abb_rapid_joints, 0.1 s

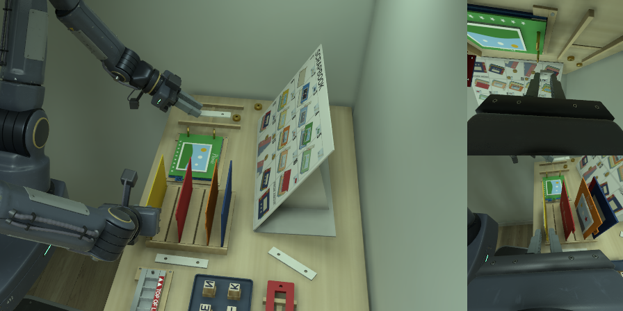R joints -23 40 1 105 52 44 63, 390 122 143, -16 78 -60, 98 19 0, 15. L joints 96 16 32 121 99 30 28, 352 547 96, 80 19 -57, -23 97 0, 21. Torso joints 465. Base. Camera 784 -551 966, -21 72 -66, 95 30 2
T_ROB_R: MoveAbsJ [-23.3,39.6,0.6,104.7,51.6,43.8,63.5], vmax, fine, tool0;
T_ROB_R: g_MoveTo 15.4;
T_ROB_L: MoveAbsJ [96.2,15.6,32.1,120.6,98.7,29.8,28.2], vmax, fine, tool0;
T_ROB_L: g_MoveTo 21.0;
Set_torso [464.9];
Set_base [0.0,0.0,0.0];

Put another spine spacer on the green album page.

T_ROB_R: MoveAbsJ [-23.3,39.6,0.6,104.7,51.7,43.8,63.5], vmax, fine, tool0;
T_ROB_L: MoveAbsJ [97.4,17.6,30.6,124.2,100.5,33.0,21.5], vmax, fine, tool0;
T_ROB_L: g_MoveTo 0.0;
